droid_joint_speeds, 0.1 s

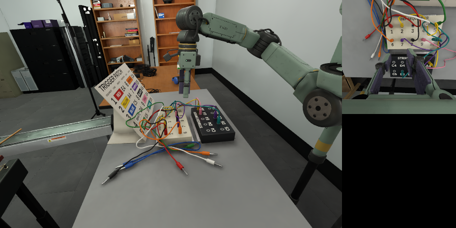R joints 71 109 -69 103 -64 100 25, 669 -92 214, 6 8 -99, 26 -96 -7, 38. Torso joints 599. Base. Camera 579 494 447, 22 -84 -49, -97 -22 -6

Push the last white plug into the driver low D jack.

[-0.41, 0.30, -0.35, 0.21, 0.41, 0.05, 1.18, 0.86, 0.000, 0.000, 0.000, 0.00]
